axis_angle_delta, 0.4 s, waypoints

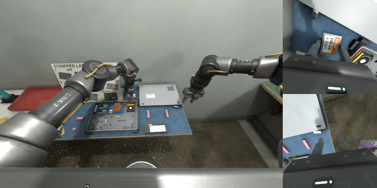R 520 -318 89, 0 0 -100, 4 -100 0, 43. L 638 84 14, -1 0 -100, -97 -25 1, 59. Base. Head 0 50. Camera 127 0 642, 64 0 -77, 0 -100 0

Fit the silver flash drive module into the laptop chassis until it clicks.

right position: 0.0 0.0 0.0
left position: 0.0 0.0 0.6; rotation: 0.20 -0.97 0.13 0.1; gripper: 4.1
base: 0.0 0.0 0.0
head: 0.0 -0.1
